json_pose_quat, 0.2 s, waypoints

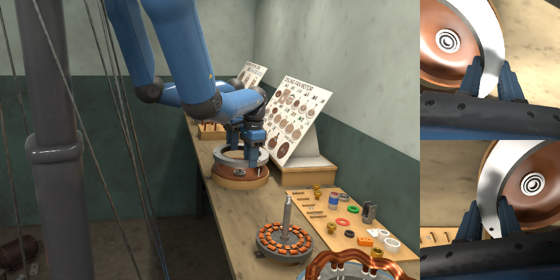R 472 58 86, -1 0 -100, 7 100 0, 28. L 488 228 87, 0 0 -100, 5 100 0, 28. Base. Camera -80 -847 515, 38 87 -32, 92 -40 2
{"right": {"position": [0.472, 0.058, 0.086], "rotation": [0.003, -0.035, -0.999, 0.000], "gripper": 0.028}, "left": {"position": [0.488, 0.228, 0.087], "rotation": [0.000, -0.025, -1.000, 0.000], "gripper": 0.028}, "base": [0.000, 0.000, 0.000]}

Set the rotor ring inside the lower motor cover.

{"right": {"position": [0.474, 0.057, 0.084], "rotation": [0.002, -0.034, -0.999, -0.001], "gripper": 0.000}, "left": {"position": [0.485, 0.230, 0.085], "rotation": [0.000, -0.033, -0.999, -0.001], "gripper": 0.000}}
